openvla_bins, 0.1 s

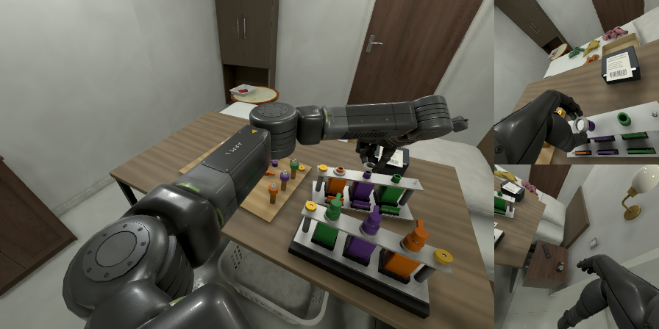R 489 244 3, 3 78 62, 81 -38 45, 96, tips 15 -12 123, 21 106 124, 4 106 125, -13 107 122, -28 104 102. L 370 -3 613, 2 78 62, 6 62 -78, 28, tips 15 -23 125, 24 -66 126, 6 -66 125, -10 -42 60, -21 -40 54. Base. Head 54 37. Camera 1398, -3 -78 -62

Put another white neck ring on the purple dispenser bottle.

128 128 128 128 128 128 255 128 128 128 128 128 128 128 128 128 128 128 128 128 128 128 129 130 129 128 128 128 35 128 128 128 128 128 128 128 128 128 128 128 128 128 128 128 128 128 128 128 128
